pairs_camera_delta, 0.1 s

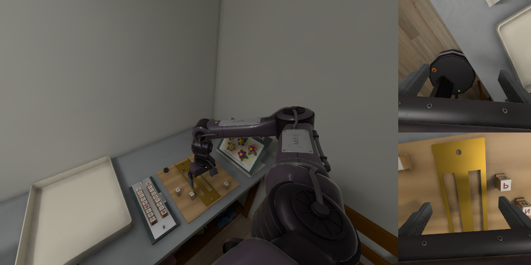R 13 226 718, -1 82 57, -83 32 -47, 106. L -469 325 191, 0 82 57, -1 -57 82, 110. Base. Camera 669, 0 -82 -58

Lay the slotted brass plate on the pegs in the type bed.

R: position x=-16 y=-12 z=+19 rotation rx=+0.0 ry=-1.5 rz=+0.9 | L: position x=+0 y=+0 z=+0 | base forward=+0 left=+0 turn_left=+0.0
